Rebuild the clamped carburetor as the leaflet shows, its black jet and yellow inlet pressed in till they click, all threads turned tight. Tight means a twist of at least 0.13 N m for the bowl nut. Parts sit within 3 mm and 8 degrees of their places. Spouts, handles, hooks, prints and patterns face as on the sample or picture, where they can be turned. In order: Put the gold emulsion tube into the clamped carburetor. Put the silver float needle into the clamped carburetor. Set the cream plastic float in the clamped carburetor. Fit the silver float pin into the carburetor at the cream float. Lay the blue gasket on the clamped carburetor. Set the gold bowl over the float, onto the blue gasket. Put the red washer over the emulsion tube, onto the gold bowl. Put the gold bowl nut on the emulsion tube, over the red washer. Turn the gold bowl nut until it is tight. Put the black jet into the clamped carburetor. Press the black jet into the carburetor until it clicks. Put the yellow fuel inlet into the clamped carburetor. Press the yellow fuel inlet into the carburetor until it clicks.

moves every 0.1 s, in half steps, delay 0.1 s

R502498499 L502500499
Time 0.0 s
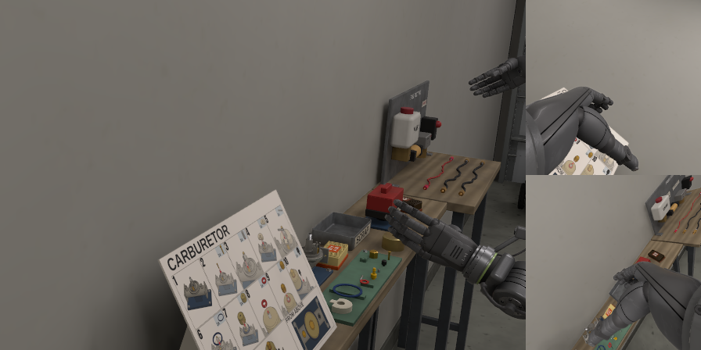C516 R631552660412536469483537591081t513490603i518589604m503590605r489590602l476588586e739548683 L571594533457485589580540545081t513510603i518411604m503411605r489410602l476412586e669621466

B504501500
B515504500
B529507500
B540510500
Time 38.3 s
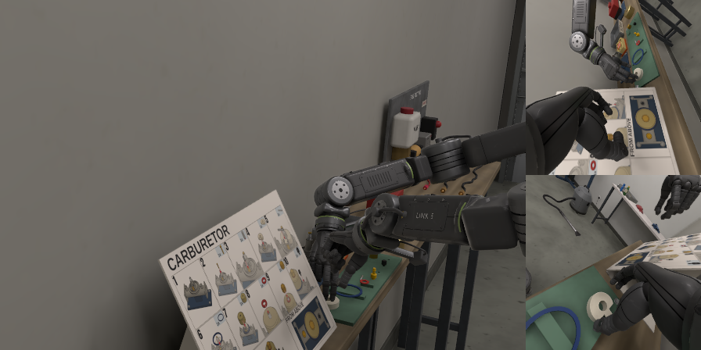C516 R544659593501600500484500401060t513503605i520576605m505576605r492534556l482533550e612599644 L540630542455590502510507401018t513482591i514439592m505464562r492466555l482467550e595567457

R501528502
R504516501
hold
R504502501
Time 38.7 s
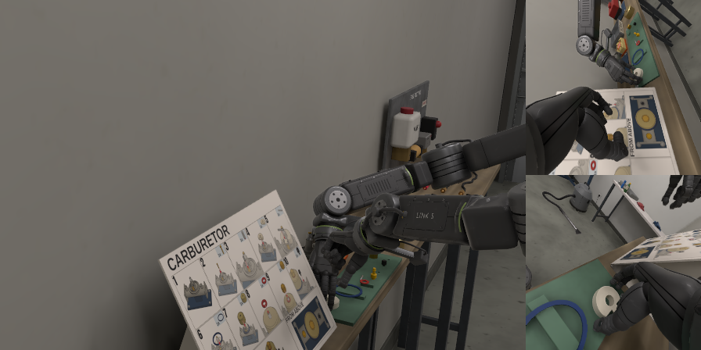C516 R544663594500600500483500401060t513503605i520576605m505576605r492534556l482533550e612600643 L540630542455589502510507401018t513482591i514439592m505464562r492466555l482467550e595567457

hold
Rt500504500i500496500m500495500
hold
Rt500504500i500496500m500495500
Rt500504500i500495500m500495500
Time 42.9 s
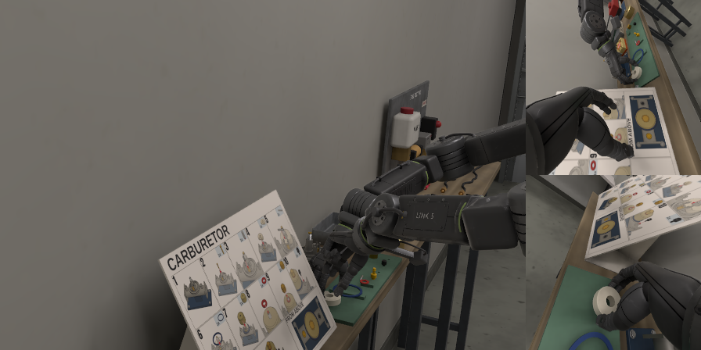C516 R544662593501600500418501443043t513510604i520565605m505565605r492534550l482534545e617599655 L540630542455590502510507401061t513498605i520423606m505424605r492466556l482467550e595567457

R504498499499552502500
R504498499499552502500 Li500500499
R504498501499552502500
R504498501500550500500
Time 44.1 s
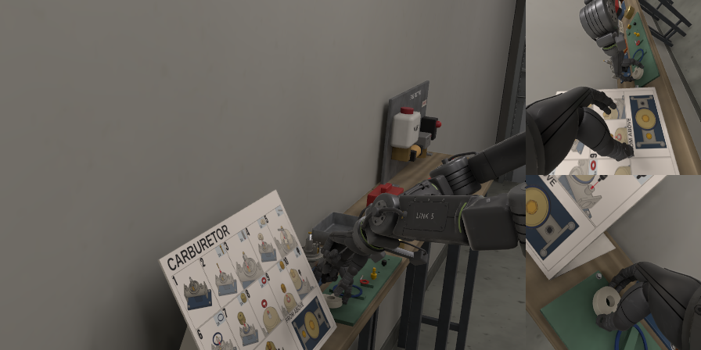C516 R545663593501600499402501521043t513510604i520565605m505565605r492534550l482534545e619609646 L540630542455590502510507401061t513498605i520423605m505424605r492466556l482467551e595568457

R502504501502522501500
hold
R502500501
hold
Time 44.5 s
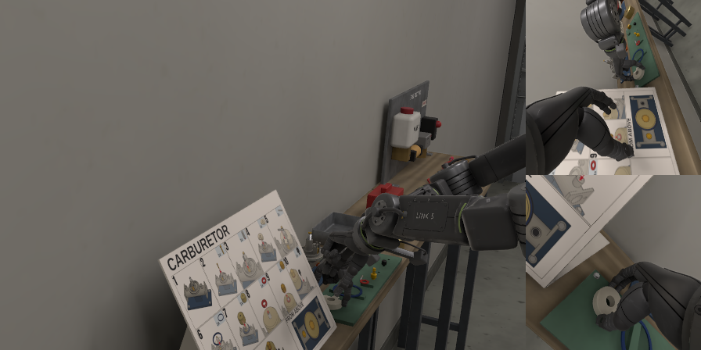C516 R545663593501600500406501533043t513510604i520565605m505565605r492534550l482534545e618611642 L540630542455590502510507401061t513498605i520423605m505424605r492466556l482467551e595568457

hold
Rt501503500i500499500m500498500
Rt500501500i500499500m500499500
Rt500499500i500501500m500501500
Rt500498500i500502500m500502500
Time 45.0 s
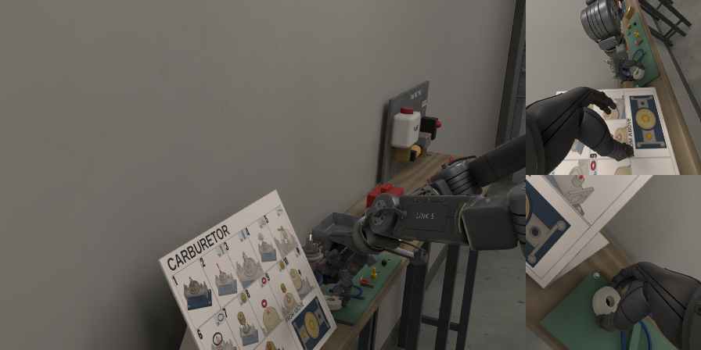C516 R545663593500600500406500533044t513509604i520565605m505566605r492534550l482534545e618611642 L540630543455590502510507401061t513498605i520423605m505424605r492466556l482467551e595568457

Rt500498500i500503500m500503500
Rt500497500i500503500m500503500
Rt500496500i500507500m500507500r500500502l500500501
Rt500497500r500500503
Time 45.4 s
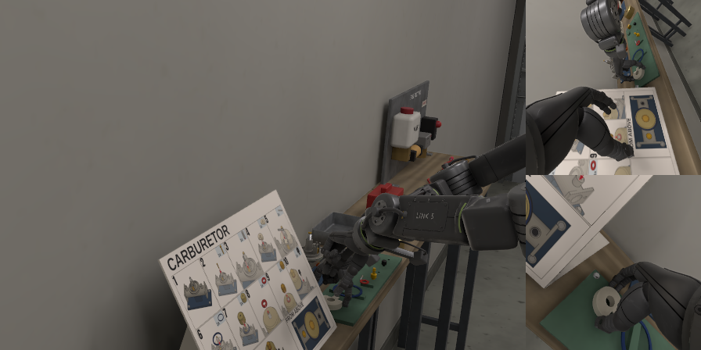C516 R545663593500600500406500533052t513506604i520570605m505571605r492534550l482534546e618611642 L540630542455590502510507401061t513498605i520423605m505424605r492466556l482467551e595568457

Rt500499500l500500501
Rm500501500r500500503l500500501
Rl500500501
Rl500500501
Rr500500501l500500501
Rl501499503
L505500506500498500500
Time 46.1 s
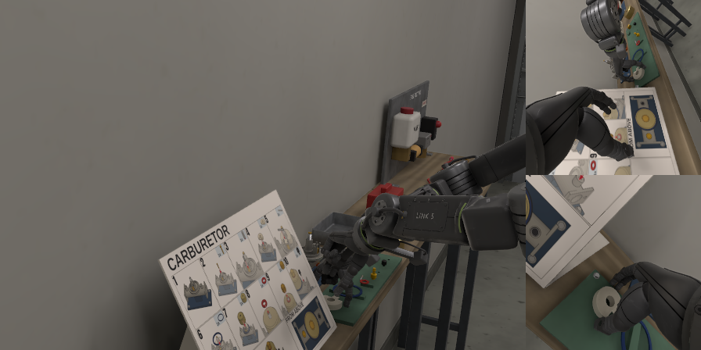C516 R545663593500600500406500533057t513504604i520574605m505574605r492534554l482534548e618611642 L540630542455590502510507401061t513498605i520423605m505424605r492466556l482467551e595568457

L504500514501494498500
R504492501 L506500531502488494500
R504482501 L508500552505480491500
R505464506501496502500e492482514 L510500574506472487500
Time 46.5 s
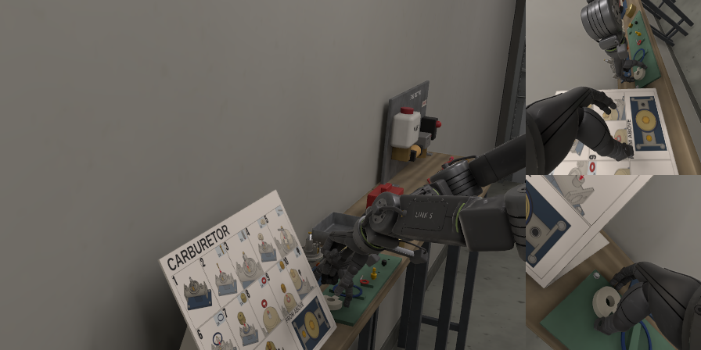C516 R545663593500600500406500533057t513504604i520574605m505574605r492534555l482533550e618611642 L540630544457590501513507401061t513498605i520423605m505424605r492466556l482467551e593569458

R505442510505490504500e483460530 L512500593508464486500
R512422522509482505500t500495500i500505500m500505500e477430556 L513500606509460484500
R522410540513472506500t500491500i500510500m500509500e477400579 L513500612509458484500
R533410564517466507500i500508500m500508500e490382599 L512504614509458482500
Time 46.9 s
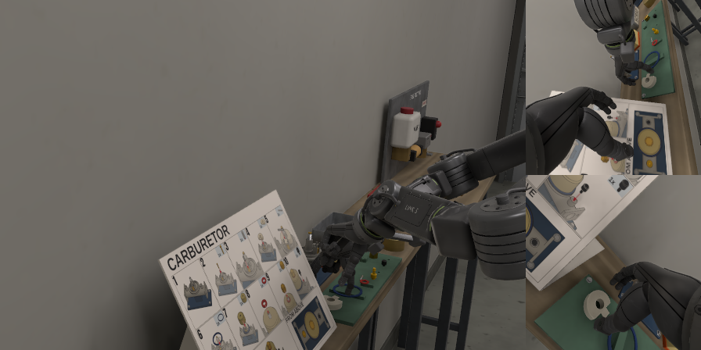C516 R545655594498600502404498528059t513503604i520575605m505575606r492534555l482533550e616606646 L542631558465593497531509405061t513498605i520423605m505424605r492466556l482467551e584578466

R545422588521464506500t500495500e515394611 L515510613509458482500
R556440608521462506500e547416618 L516520609509458482500
R562458621521460506500e573438620 L514532602509458484500
R563470627521460508500e593448617 L513548591509458484500
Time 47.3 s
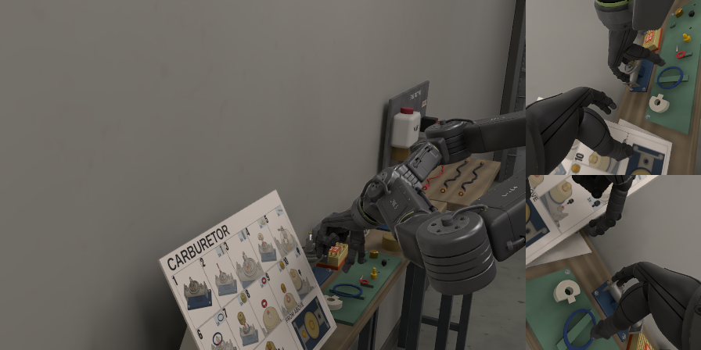C516 R551642607492599512401491509076t513495604i520583605m505583606r492534555l482533550e618589664 L543633576476597495554509416061t513498605i520423605m505424605r492466556l482467551e573591483

R564478629521460508500e609454611 L511564576509458484500
R564480629521460508500e619452600 L508572559509458482500e500558577
R566482630521460508500e628452590 L507574540509458482500e508550559
R563482627521460508500e632450576 L505568524509460484500
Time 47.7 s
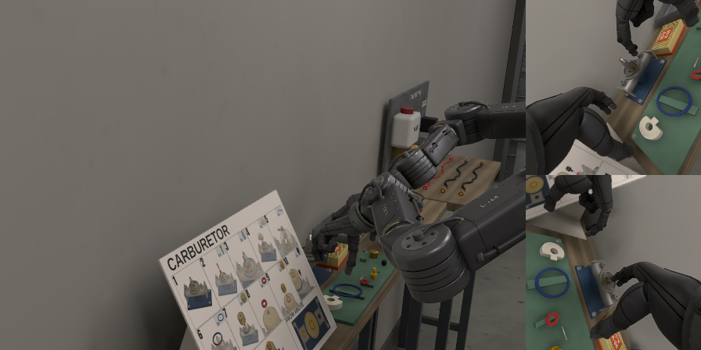C516 R560638628484596521402487485076t513495604i520583605m505583606r492534555l482533550e634581682 L545642589487599495573506432061t513498605i520423605m505424605r492466556l482467551e570603499

R560482622522460509500 L503556511508462486500
R555484610521462508500 L501540504508468488500
R548486593519464508500 L500528500507476492500
R536490569517470507500 L501516498504486495500
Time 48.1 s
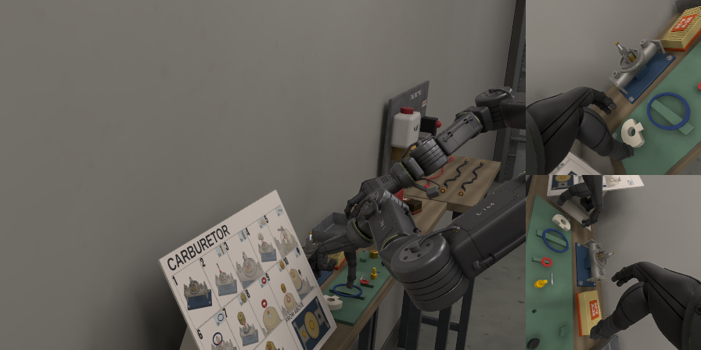C516 R571635651472592528410485459076t513495604i520583605m505583606r492534555l482533550e660572695 L546653593498600499588501452061t513498605i520423605m505424605r492466556l482467551e573610506

R524492547513478506500
R513496527507486504500
hold
R503498503
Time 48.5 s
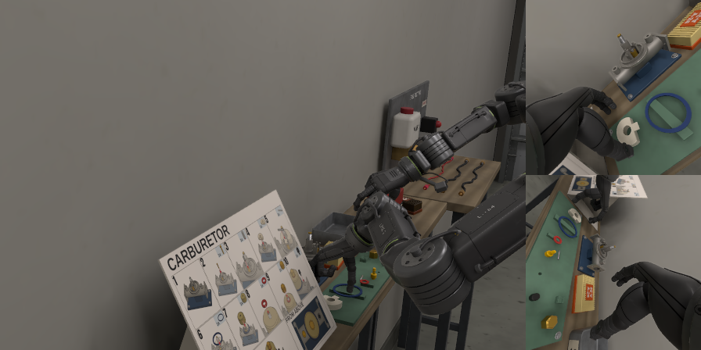C516 R574634659466589530416486447076t513495604i520583605m505583606r492534555l482533550e667570696 L546654593500600500590500456061t513498605i520423605m505424605r492466556l482467551e573610506

hold
hold
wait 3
R502500494 L499498496
hold
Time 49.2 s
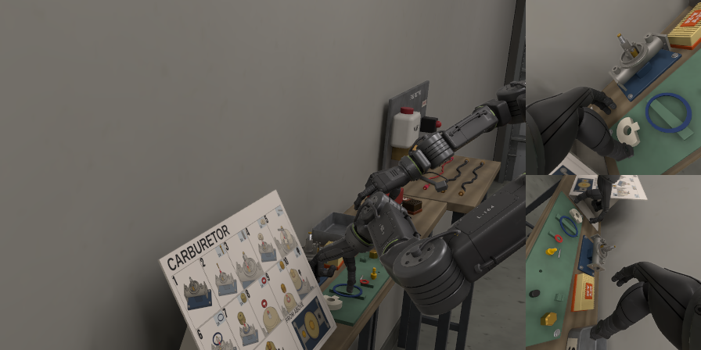C516 R575634659465589530417486446076t513495604i520583605m505583606r492534555l482533550e668570696 L546654593500600500590500456061t513498605i520423605m505424605r492466556l482467551e573610506

hold
hold
hold
L502506499
L502514499
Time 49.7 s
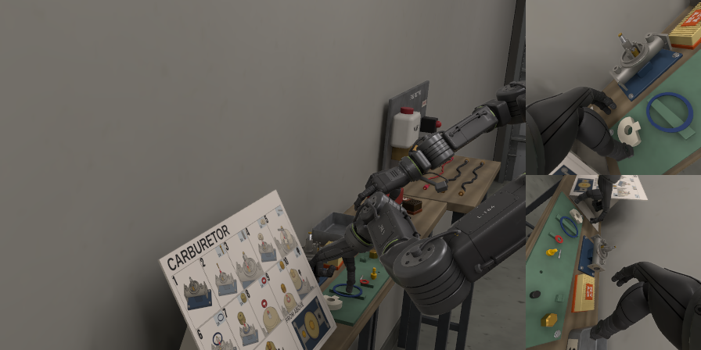C516 R575634659465589530417486446076t513495604i520583605m505583606r492534555l482533550e667570696 L545654593500600500590500456061t513498605i520423605m505424605r492466556l482467551e573610506

L502528499
L501536498500498500500
L501538498
L502534499
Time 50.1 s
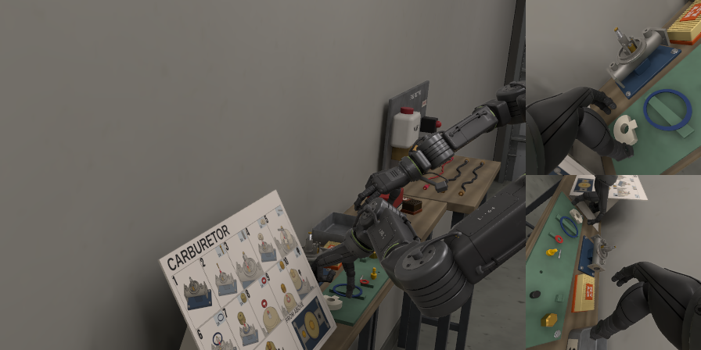C516 R575634659465589530417486446076t513495604i520583605m505583606r492534555l482533550e667570696 L545658593500600500590500456061t513498605i520423605m505424605r492466556l482467551e574612506

L502526499
L502516499
hold
hold
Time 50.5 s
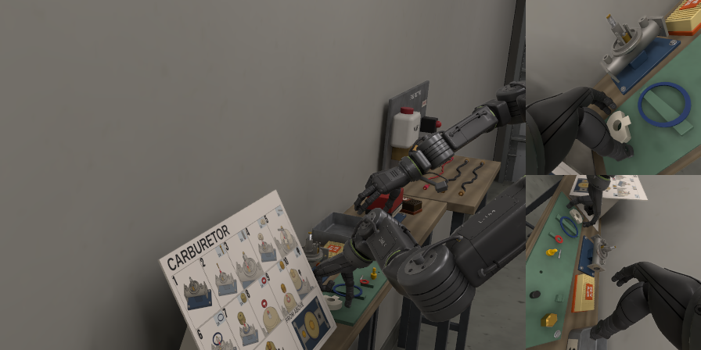C516 R575634659465589530417486446076t513495604i520583605m505583606r492534555l482533550e667570696 L545663593500600500590500456061t513498605i520423605m505424605r492466556l482467551e575613507

L501500498
Lt500497500i500504500m500503500
Lt500495500i500506500m500505500
Li500506500m500505500
Lt500495500i500506500m500505500
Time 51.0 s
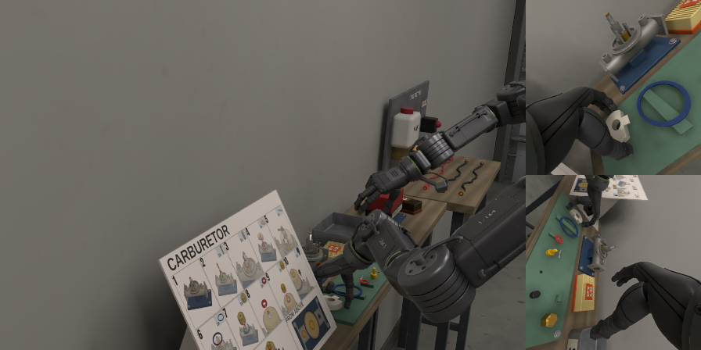C516 R575634659465589530417486446076t513495604i520583605m505583606r492534555l482533550e667570696 L545663593500600500590500456056t513495605i520427605m505427605r492466556l482467551e575613507

Lt500496500i500506500m500505500
Lt500496500i500505500m500505500
Lt500496500i500505500m500505500
Lt500501500i500499500m500505500
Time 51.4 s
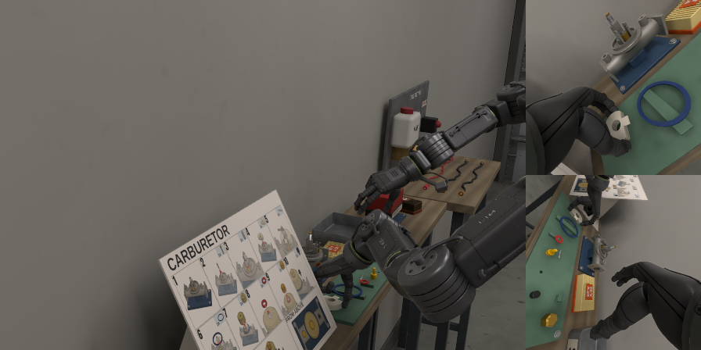C516 R575634659465589530417486446076t513495604i520583605m505583606r492534555l482533550e667570696 L545663593500600500590500456045t513491605i520433605m505433606r492466556l482467551e575613507

Lt500498500i500501500m500501500
Lt500493500i499502500m500502499r500500498l500500498
Lt500492500l501500498
Li500503500m500503499r500500497l501500498
Ll501500498
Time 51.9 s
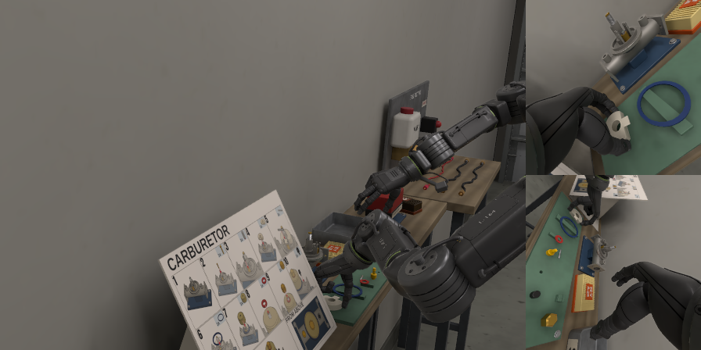C516 R575634659465589530417486446076t513495604i520583605m505583606r492534555l482533550e667570696 L545663593500600500590500456043t513490605i520434605m505434605r492466554l482467549e575613507

Lr500500498l500500498
Lt500494499r500500498l500500498
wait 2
Li499504500r500499498l500499499
Rt500499500i498502500m499488499
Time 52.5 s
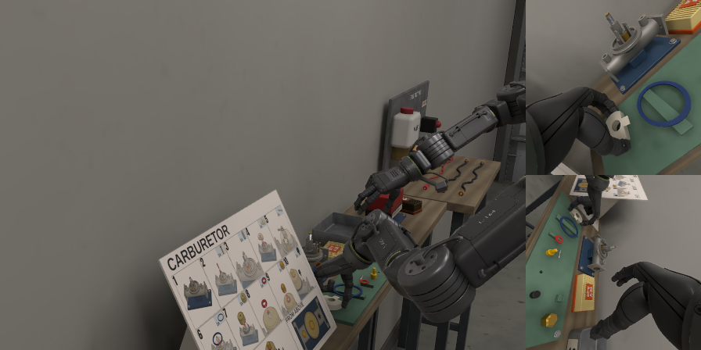C516 R575634659465589530417486446076t513495604i520583605m505583606r492534555l482533550e667570696 L545663593500600500590500456043t513490604i520434605m505434605r492466551l482467546e575613507

Rt500497499i496504499m499465486
Rt500496499i494504499m500457467
Rt500496499i495503499m500471462
Rm501489474
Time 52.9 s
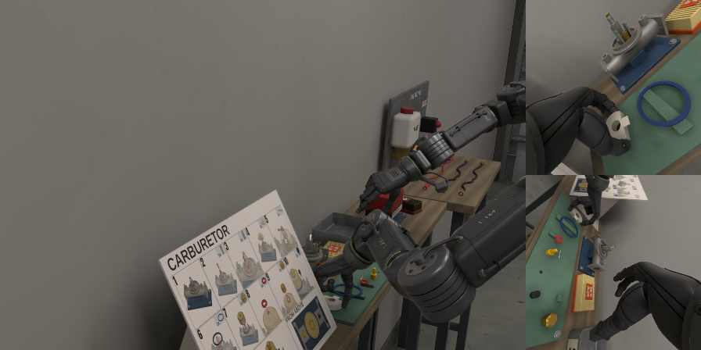C516 R575634659465589530417486446063t513492604i516587604m504548590r492534555l482533550e667570696 L545663593500600500590500456043t513490604i520435606m505434605r492465550l482466545e575613507

hold
Rm500499496
hold
Rt500509500i500495501
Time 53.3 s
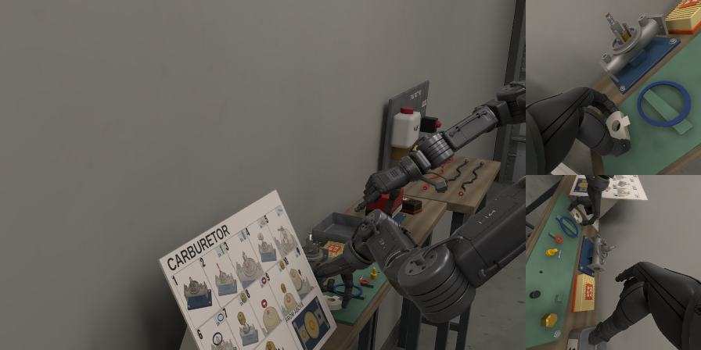C516 R575634659465589530417486446061t513490603i513589604m505537563r492534555l482533550e667570696 L545663593500600500590500456043t513490604i520435606m505434605r492465550l482466545e575613507

Rt500513496i500490498 L502494499500502500500
Rt500515490i500489494 L502486499500506500500
Rt500512488i500488488 L501474498500512500500
Rt500511491i500489489 L499462502502522501500
Rt501511495i501490493 L498448506502532501500
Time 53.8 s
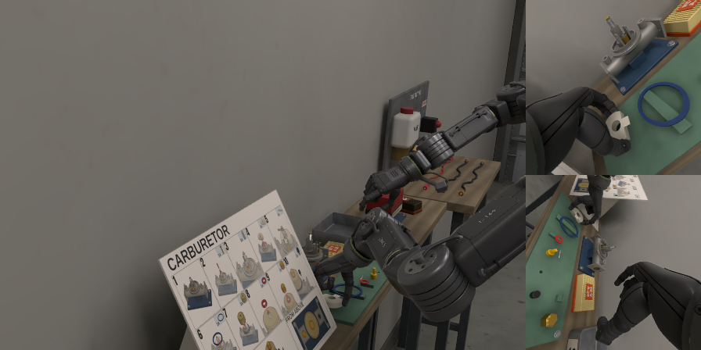C516 R575634659465589530417486446033t513509593i513571596m505537563r492534555l482533550e667570696 L545661593500600500588500453043t513490604i520435606m505434605r492465550l482466545e574612505

Rt501509498i501490498 L497438512500540500500
Rt501511500i501489500 L496432520500546500500e466450496
Rt500505500i500497500 L492430529500548500500e465450506
Rt500500499i500499499m500500498r500500499l500500499 L491432539501550498500
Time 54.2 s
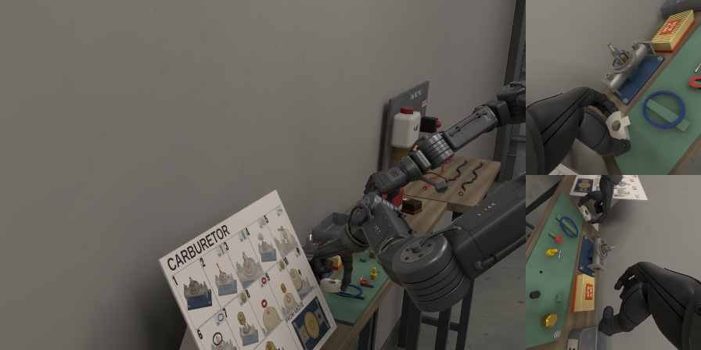C516 R575634659465589530417486446016t514520591i514560592m505537563r492534555l482533550e667570696 L545653595500600500577500437043t513490604i520435606m505434605r492465550l482466545e571607504

Rt500495500i501496500m501500500r500500501l499500500 L486436546501548498500
Rt501500500l500500501 L487440552500548500500
Rt501503500i501495500m500500501l500500501 L485446558502548501500
Ri500498500 L483452564502550501500
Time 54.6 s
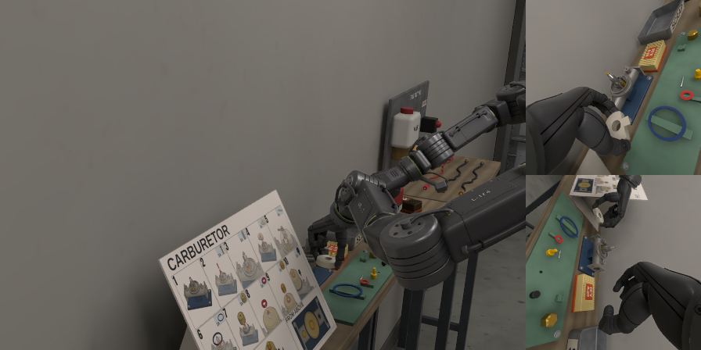C516 R575634659465589530417486446014t514519591i515556592m506536562r492534555l482533550e667570696 L543642602500600499557499418043t513490604i520435606m505434605r492465550l482466545e566600508

Rt500504500 L483456566502550501500
Rt500499500i500499500l500500499 L482458568502548501500
Rt500502499i501496499m500500498r500500498l500500498 L482462568502548501500
Rt500501500i500499500m500500499r500499500l501500500 L483468566502548501500
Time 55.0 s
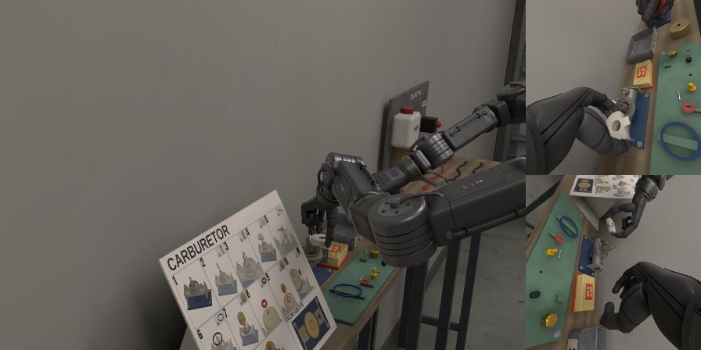C516 R575634659465589530417486446009t515524590i515554592m505536563r492534556l482533550e667570696 L540635613500600499532499405043t513490604i520435606m505434605r492465550l482466545e562595517

Rt500502499i500498499r500500499l501500500 L484478562500548500500
Rt500501500i499502500m500500501r500500501l500500501 L484490554500548500500
L489502543502548501500
L493512529502544501500
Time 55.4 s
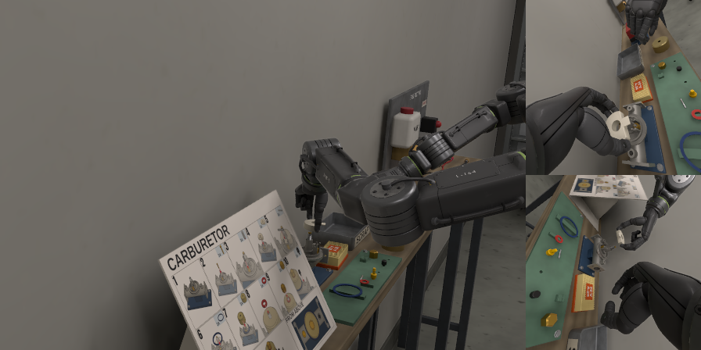C516 R575634659465589530417486446006t515525590i515552591m505536562r492534555l482533550e667570696 L536631625501600499501499400043t513490604i520435606m505434605r492465550l482466545e561591533

L497516518502538501500
R501498496 L500514508502528501500
L501508502502518501500
L501504498
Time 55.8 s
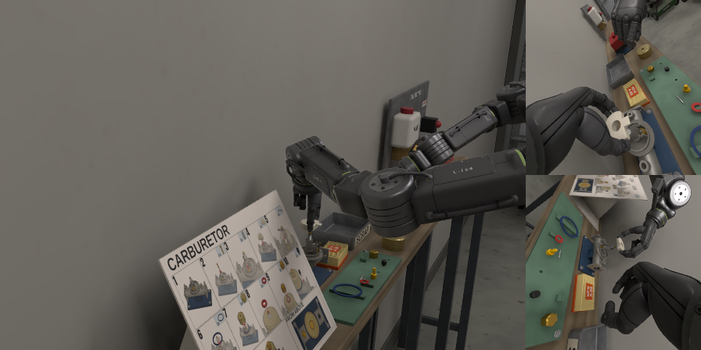C516 R575634659465589530417486446007t515525590i515553591m505536562r492534556l482533550e667570696 L535633628501600500482500402043t513490604i520435606m505434605r492465550l482466545e562591539

hold
hold
hold
L501500496
L501502496
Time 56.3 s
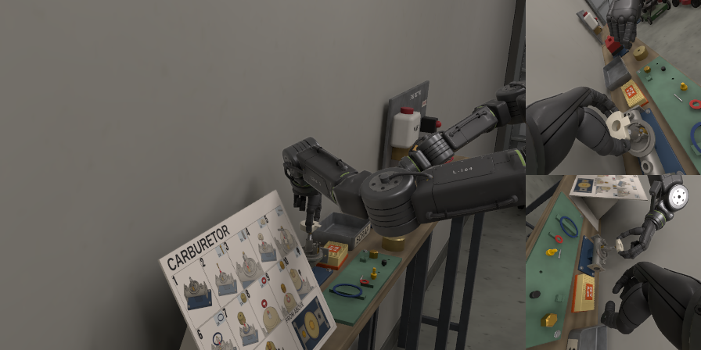C516 R575634659465589530417486446007t515525590i515553591m505536562r492534556l482533550e667570696 L535634628500600500478500402043t513490604i520435606m505434605r492465550l482466545e562592540

L501506496499500498500
L499508496499500496500
L499510496
L499512496
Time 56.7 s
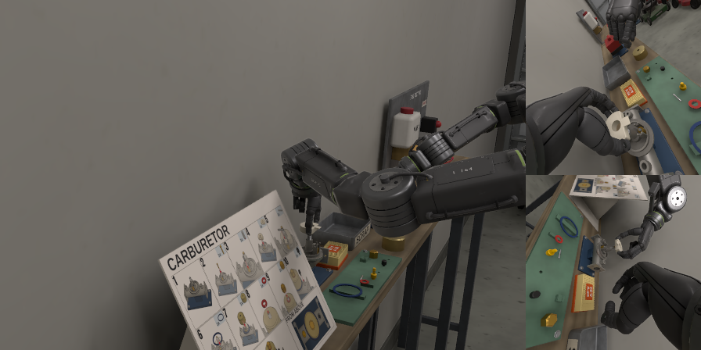C516 R575634659465589530417486446007t515525590i515553591m505536562r492534556l482533550e667570696 L535636628502600500478500402043t513490604i520435606m505434605r492465550l482466545e562592541

L501514496501500498500
L501516496
L501520496
L501522496
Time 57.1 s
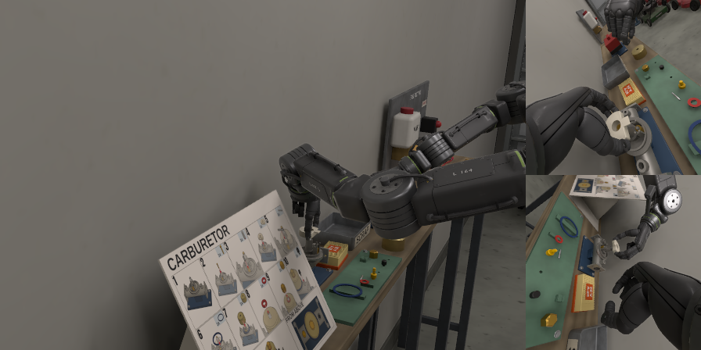C516 R575634659465589530417486446007t515525590i515553591m505536562r492534556l482533550e667570696 L535638628503600500478501402043t513490604i520435606m505434605r492465550l482466545e563593541

L503524497
L503526497
L503526497
L501524496
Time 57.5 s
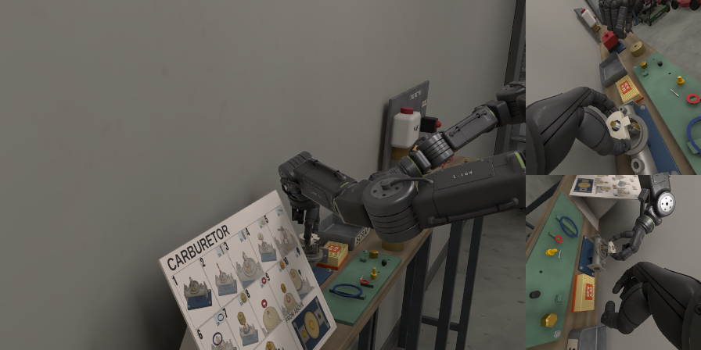C516 R575634659465589530417486446007t515525590i515553591m505536562r492534556l482533550e667570696 L535643628503600500478501402043t513490604i520435606m505434605r492465550l482466545e564595542

L502518499
L502514499
hold
L501504496
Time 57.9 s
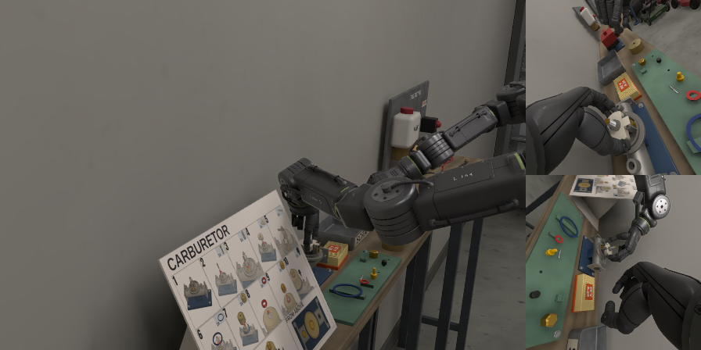C516 R575634659465589530417486446007t515525590i515553591m505536562r492534556l482533550e667570696 L535646628503600500478501402043t513490604i520435606m505434605r492465550l482466545e565596542

hold
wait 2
R500500494498504499500 Lt500495500i500502500m500502500
R498502487496508499500 Lt500498500i500501500m500501500
R495506476492516498500 Lt500501500i500499500m500499500
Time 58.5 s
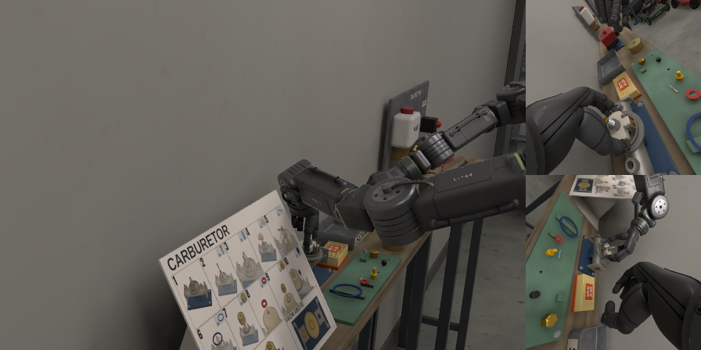C516 R574634659466589530416485447007t515525590i515553591m505536562r492534556l482533550e667570696 L535646628503600500478501402043t513490604i520435606m505434605r492465550l482466545e565597542

R490508464488524497500 Lt500501500i500499500m500499500
R488514450482532497500 Lt500502500i500498500m500498500
R483516443480538496500e442532485 Lt500503500i500497500m500497500
R483520437478542496500 Lt500505500i500493500m500493500r500500501l500500501
